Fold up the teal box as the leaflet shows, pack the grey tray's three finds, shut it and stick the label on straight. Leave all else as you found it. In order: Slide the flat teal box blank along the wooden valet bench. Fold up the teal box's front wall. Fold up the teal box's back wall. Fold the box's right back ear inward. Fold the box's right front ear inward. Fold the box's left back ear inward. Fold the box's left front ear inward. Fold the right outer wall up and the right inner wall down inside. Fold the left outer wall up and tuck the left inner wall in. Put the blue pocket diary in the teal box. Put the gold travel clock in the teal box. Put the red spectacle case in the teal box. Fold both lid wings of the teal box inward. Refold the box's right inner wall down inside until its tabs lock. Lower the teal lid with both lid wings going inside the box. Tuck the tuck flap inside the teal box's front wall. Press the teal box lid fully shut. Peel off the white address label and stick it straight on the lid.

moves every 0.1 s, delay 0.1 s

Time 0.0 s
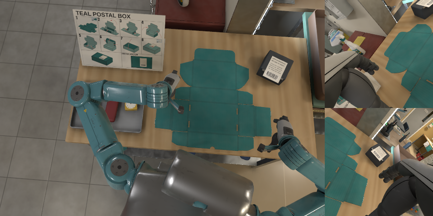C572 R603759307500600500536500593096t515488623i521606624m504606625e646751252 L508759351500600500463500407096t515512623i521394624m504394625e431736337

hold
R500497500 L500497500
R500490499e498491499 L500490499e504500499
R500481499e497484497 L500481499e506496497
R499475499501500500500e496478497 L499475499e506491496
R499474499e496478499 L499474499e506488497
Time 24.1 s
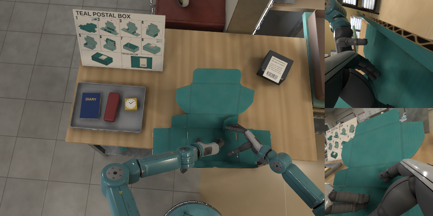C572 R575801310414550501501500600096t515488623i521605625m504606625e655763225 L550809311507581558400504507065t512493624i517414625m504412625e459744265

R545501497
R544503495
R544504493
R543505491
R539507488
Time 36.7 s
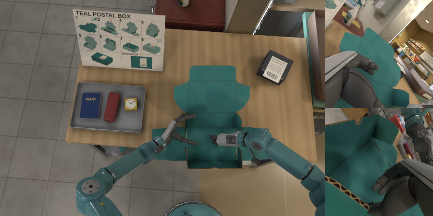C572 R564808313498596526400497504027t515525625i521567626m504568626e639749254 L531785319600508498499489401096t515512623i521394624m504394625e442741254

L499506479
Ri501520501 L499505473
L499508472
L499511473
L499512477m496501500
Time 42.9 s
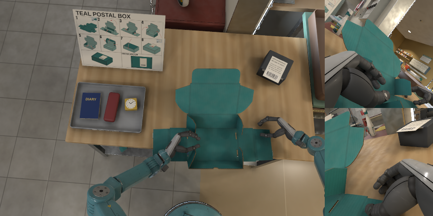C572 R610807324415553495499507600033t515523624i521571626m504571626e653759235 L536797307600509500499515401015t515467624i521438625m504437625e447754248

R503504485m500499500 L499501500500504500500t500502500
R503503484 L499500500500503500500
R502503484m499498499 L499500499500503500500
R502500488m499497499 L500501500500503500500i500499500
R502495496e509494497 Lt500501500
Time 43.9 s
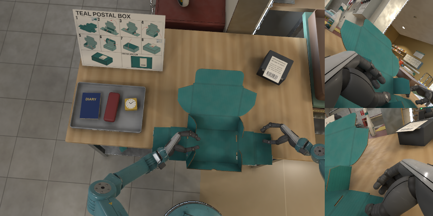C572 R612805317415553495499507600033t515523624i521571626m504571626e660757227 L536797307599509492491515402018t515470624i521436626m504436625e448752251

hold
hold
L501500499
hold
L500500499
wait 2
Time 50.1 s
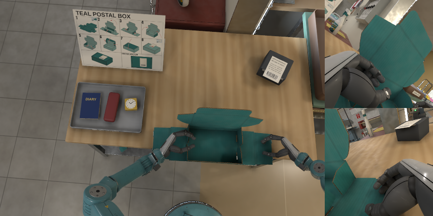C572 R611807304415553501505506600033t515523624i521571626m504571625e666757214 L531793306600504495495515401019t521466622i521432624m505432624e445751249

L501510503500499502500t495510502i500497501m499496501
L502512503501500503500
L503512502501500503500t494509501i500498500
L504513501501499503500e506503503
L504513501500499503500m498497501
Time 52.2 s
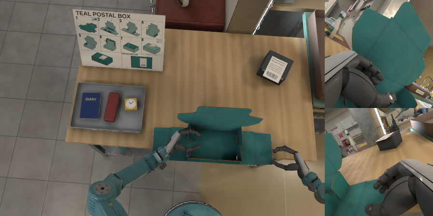C572 R620802291413541529532501595034t515523624i521571626m504572626e669757193 L536795308599509496495520402034t523476624i521427625m506427625e448752251

R516512472505518508500
R510509482503512505500
hold
R500501501
hold
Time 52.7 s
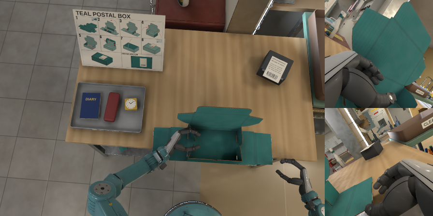C572 R626805283418531549551500586033t515523624i521571626m504571625e653767172 L536795308599509496495520402034t523477624i521427625m506427625e448752251

hold
R499515501t500501500i500498500m500499500
R497528502i500499500e483515507
R490531502
R482524502
R473514502
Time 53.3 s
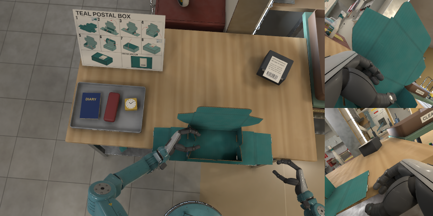C572 R623815283418531548551500586031t515524624i521570626m504570625e645773174 L536795308599509496495520402034t523477624i521427625m506427625e448752251

R470502503
R478485504
R489471504500499499500
R495466506506495497500
R495468509512490494500
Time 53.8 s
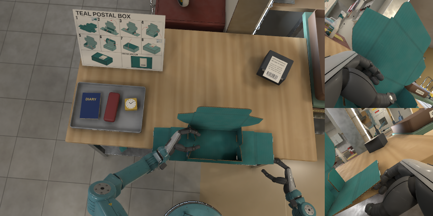C572 R613811284418531548551499586031t515524624i521570626m504570625e647772174 L536795308599509496495520402034t523477624i521427625m506427625e448752251

R495475512517485492500e496507514
R495480514521482490500e493511523
R495483514523481489500i501501500
R494483514523481489500
R493483514522481489500
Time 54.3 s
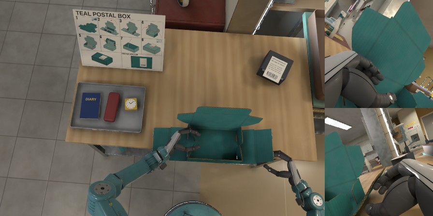C572 R610797289411532534520461590031t515524624i521569625m504570625e645776186 L536795308599509496495520402034t523476624i521427625m506427625e448752251

R492484514522481489500i500502500
R489486514522481489500i500503500
R487487515522481489500
R485487515522481489500
R485487515522481489500
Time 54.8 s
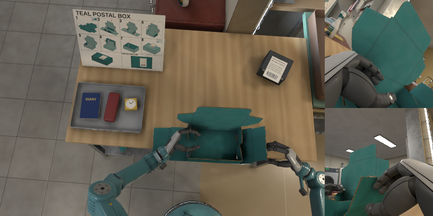C572 R605790295410539519484430570031t515524624i521570625m504570625e645776203 L536795308599509497495520402034t523476624i521427625m506427625e448752251

R484488514522481489500i500502500
R482488514522481489500
R477489514522482488500
R472491514521482488500e492484540
R466497511516486488500e491487531
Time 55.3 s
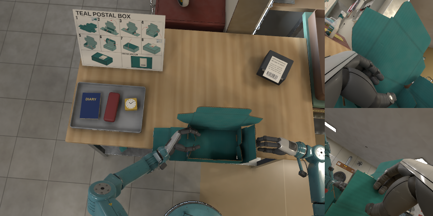C572 R595783302416554506449417521032t515524624i521570625m504570625e642769231 L536795308599509497495520402034t523476624i521427625m506427625e448752251

R465503508510490486500
R472509505504495479500i500501501
R482513503500498473500
R490518502498500469500
R495520501498501470500i500498500
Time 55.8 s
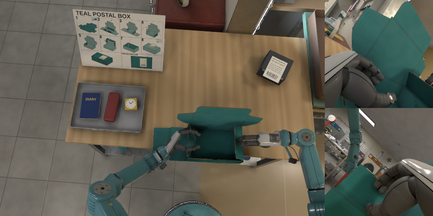C572 R582787304440580503420440503033t515524624i521573626m504570625e642764238 L536795308599509496495520402034t523477624i521427625m506427625e448752251

R499514501499501481500i500497500
hold
hold
Rm500498500
hold
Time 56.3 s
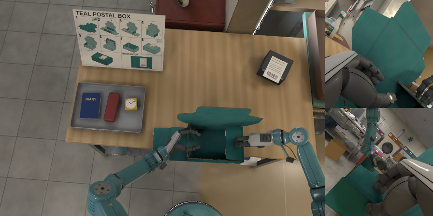C572 R582792304460591502409459505032t515524624i521571626m504572626e644762239 L536795308599509496495520402034t523476624i521427625m506427625e448752251

R499503502500500498500m500497499
R496507503499500489500
R493511504498499480500
R493518505498499475500m500498500
R494530504499500474500i499500500
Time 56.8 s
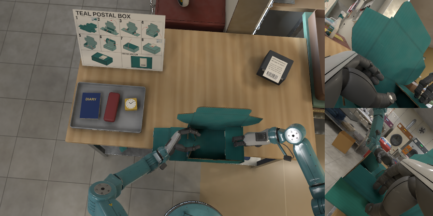C572 R581793305481598501402481503031t515523625i522570625m504569624e642758244 L536795308599509497495520402034t523476624i521427625m506427625e448752251

R497540503499501481500m500500501
R499530502499501490500
R501519500499500495500m500500501
hold
hold
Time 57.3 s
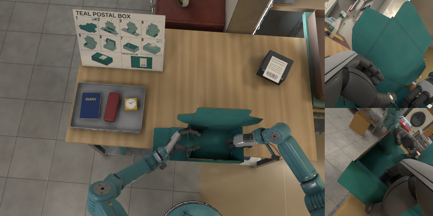C572 R581806306500600500400500504031t515524624i521570626m504570625e638759246 L536795308599509496495520402034t524477624i521427625m506427625e448752251

hold
R501502501t500505500
R502502502
R503501502t500505500
R503501501t500505500
R503501501
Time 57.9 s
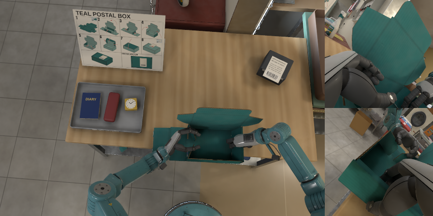C572 R581806306500600500400500504027t515528624i521571626m504570626e638759246 L536795308599509496495520402034t524477624i521427625m506427625e448752251

R503500501t500504500
R503499501t500504500
Rt500504500
R502499502t500504500
R502498502t500500499
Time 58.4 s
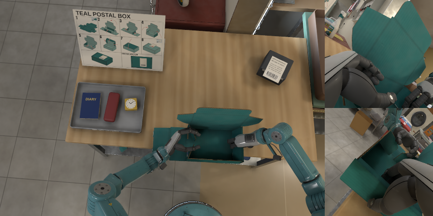C572 R582805305500600500400500504023t515534625i521572626m504572626e639759246 L536795308599509496495520402034t524477624i521427625m506427625e448752251

R503497501t501511496i500490498m500493498
Rt502522491i500483495m500489496
R502499501t503529487i499478493m500487495
Rt503525488
hold
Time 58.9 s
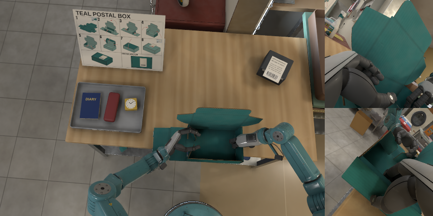C572 R584805305501600500400501504004t516543621i521562624m504563623e640758246 L536795308599509496495520402035t524477624i521427625m506427625e448752251

Ri500486495
Rt502516493i500489497m500496499
R497503502500500501500t501505498i500496499m500499500
R497507501t500499500i499500500m500501500
R497507501t500499500i499502500
R497508501t500499500i500503500m500503500
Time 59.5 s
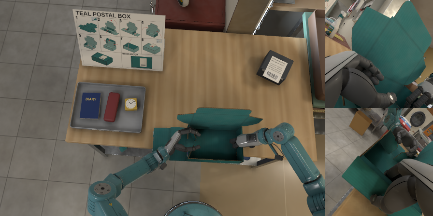C572 R584806306500600500400500504007t515541622i520562624m504563623e640759245 L536795308599510496495520402035t524477624i521427625m506427625e448752251

R498506501t500499500i500503500m500503500
R499504501t500494500i500505500m500505500
R499503501t500487501i500505501m500504501
R499500501t500484501i501504501
R500486501t500489502i501501501m500501502
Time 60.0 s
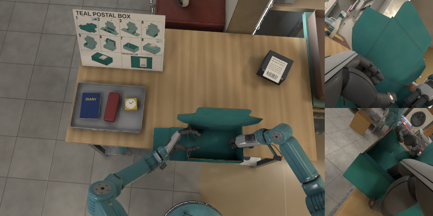C572 R583808305500600500400500504022t515532623i520569624m504569624e639759245 L536795308599509496495520402035t524477624i521427625m506427625e448752251

R500472502t500495501m500501501
R500466502i500500501
R501467501
R508472501
R514480501
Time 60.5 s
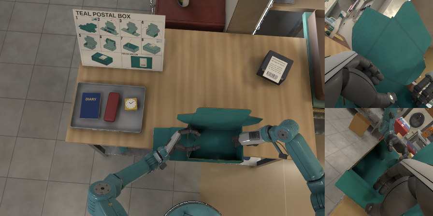C572 R585792305500600500400500504031t515524624i521570626m504570625e643755247 L536795308599509496495520402035t524477624i521427625m506427625e448752251

R513496501
R507509501
R502515501
R501518501
R502519501i500501500
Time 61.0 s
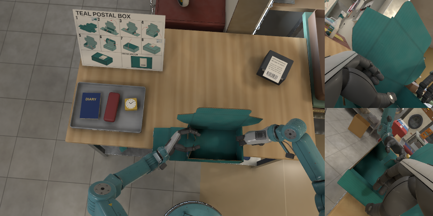C572 R587791305498600501400498504029t515524624i521568625m504568624e645754246 L536795308599509497495520402034t524476624i521427625m506427625e448752251

Ri500503500m500503501
Rm500504502
Ri500504501
R503509501i500505502m500505503
R503500501m500506503
